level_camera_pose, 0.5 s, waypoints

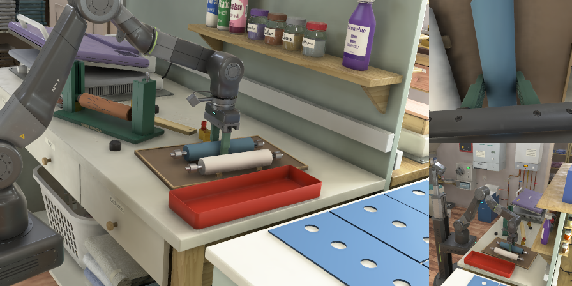R 53 539 1389, 0 100 0, -48 0 88, 43. Camera 570, 3 35 94, 100 -7 0
R513635597500600500452500588043

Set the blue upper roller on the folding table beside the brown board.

R513635597500600500452500588065
